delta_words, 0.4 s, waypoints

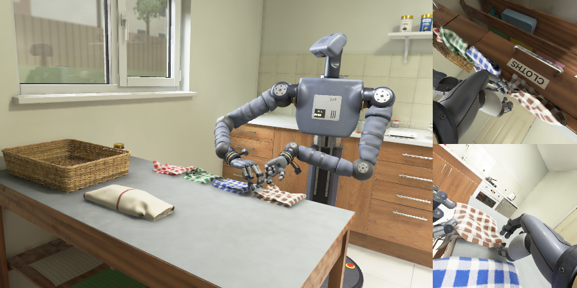R 174 422 1235, 33 83 -45, 50 -56 -66, 24, tips 15 27 124, 24 66 125, 6 67 125, -10 40 66, -22 39 60. L 270 427 1329, -10 18 -98, 86 -49 -17, 24, tips 15 -27 124, 24 -66 126, 6 -66 125, -10 -40 66, -22 -39 60. Base. Camera 463, 1 21 98, 100 -4 0

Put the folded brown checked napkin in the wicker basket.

R left 20 up 25 away 18 tipaway 3 cw 4 tipleft 2t500500500i500500500m501500500r500500500l500500499 L right 15 up 4 away 23 tipaway 4 tipleft 6 close 1t500501500i500500500m500500500r500500500l500500499 B500500500
